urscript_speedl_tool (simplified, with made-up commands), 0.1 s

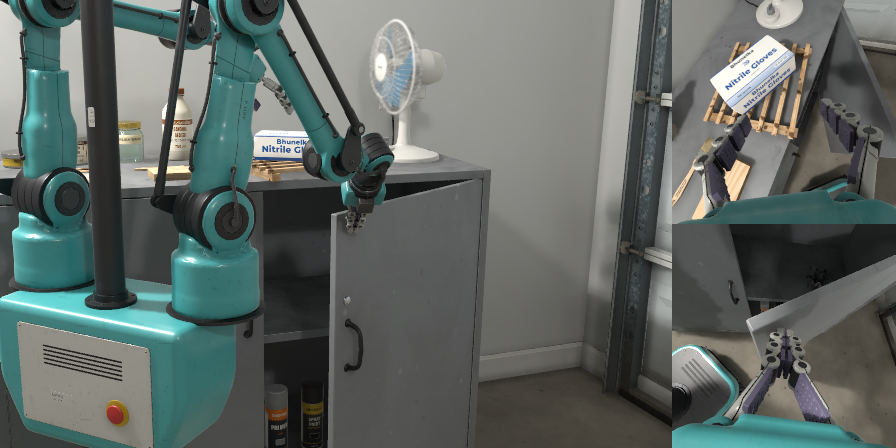R 45 409 1713, -12 71 69, 99 0 17, 0. L -151 179 1958, 43 71 56, 79 0 -61, 99. Camera 777, 0 23 97, 100 -2 0

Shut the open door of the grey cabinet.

right: speedl(in_tool([0.135, -0.138, 0.139, 0.02, 0.02, 0.01]), a=5)
right: rq_move(254)
left: speedl(in_tool([0.000, 0.000, 0.000, 0.00, 0.00, 0.00]), a=5)
left: rq_move(37)
